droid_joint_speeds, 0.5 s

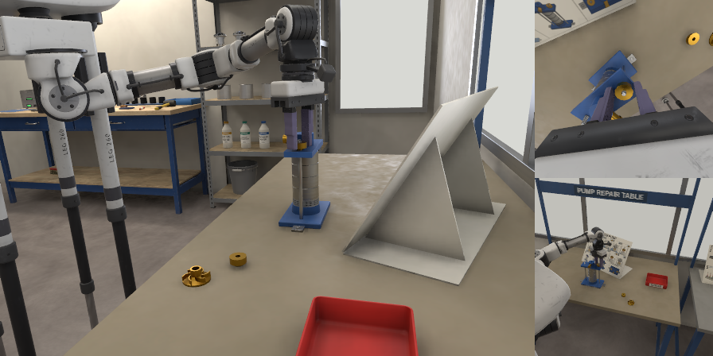R joints -63 97 80 85 -97 -100 164, 773 193 179, 0 -1 -100, -13 -99 1, 36. Torso joints 650. Base. Camera 1200 -474 322, -59 76 -26, 80 60 -5

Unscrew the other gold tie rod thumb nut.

[0.00, 0.00, 0.00, 0.00, 0.00, 0.00, 0.00, 0.83, 0.000, 0.000, 0.000, 0.000]
